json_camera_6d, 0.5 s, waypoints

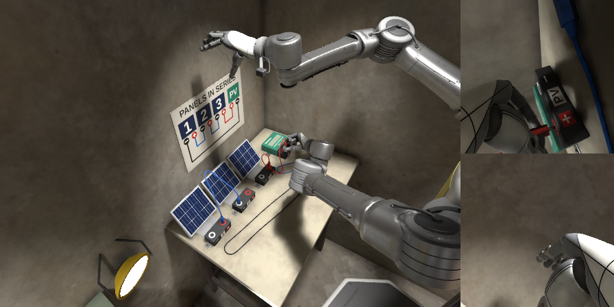R -38 -294 821, -53 24 81, -68 -70 -24, 104, tips 9 -10 133, 25 112 135, 7 113 135, -11 113 131. L 270 -39 1293, -84 18 52, -29 66 -69, 1, tips 18 -39 121, 19 -62 123, 7 -49 68, -11 -47 60. Base. Camera 915, -10 -74 -66
{"right": {"position": [-0.038, -0.294, 0.821], "rotation": [-0.507, 0.677, -0.534, -0.678, -0.695, -0.237], "gripper": 0.104, "thumb": [0.009, -0.010, 0.133], "index": [0.025, 0.112, 0.135], "middle": [0.007, 0.113, 0.135], "ring": [-0.011, 0.113, 0.131]}, "left": {"position": [0.270, -0.039, 1.293], "rotation": [0.465, 0.730, 0.501, -0.289, 0.660, -0.693], "gripper": 0.001, "thumb": [0.018, -0.039, 0.121], "index": [0.019, -0.062, 0.123], "middle": [0.007, -0.049, 0.068], "ring": [-0.011, -0.047, 0.060]}, "base": [0.000, 0.000, 0.000]}

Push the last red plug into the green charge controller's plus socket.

{"right": {"position": [-0.038, -0.294, 0.820], "rotation": [-0.506, 0.677, -0.534, -0.679, -0.695, -0.237], "gripper": 0.104, "thumb": [0.009, -0.010, 0.133], "index": [0.025, 0.112, 0.135], "middle": [0.007, 0.113, 0.135], "ring": [-0.011, 0.113, 0.131]}, "left": {"position": [0.271, -0.026, 1.304], "rotation": [0.464, 0.732, 0.499, -0.290, 0.658, -0.695], "gripper": 0.000, "thumb": [0.021, -0.073, 0.102], "index": [0.027, -0.031, 0.098], "middle": [0.007, -0.048, 0.068], "ring": [-0.011, -0.046, 0.060]}, "base": [0.000, 0.000, 0.000]}
